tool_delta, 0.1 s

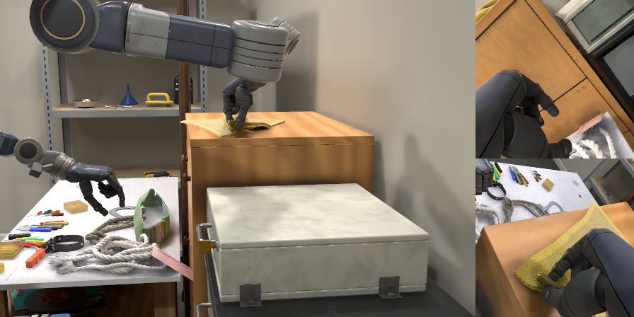R -5 158 1232, -5 100 3, -67 -6 74, 0, tips 16 39 123, 17 56 125, 7 45 63, -10 43 56, -22 42 51. L -311 363 1238, 44 90 3, -90 44 -6, 18, tips 15 -24 124, 15 -70 125, 6 -43 74, -9 -40 66, -22 -39 60. Camera 1236, 0 19 98, 100 0 0

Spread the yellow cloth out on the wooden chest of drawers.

R501497506501500500500t501513495i502485494m500500501r500500501l501499501 L500500500t500500500i500500500m500500499r500500500l500500500
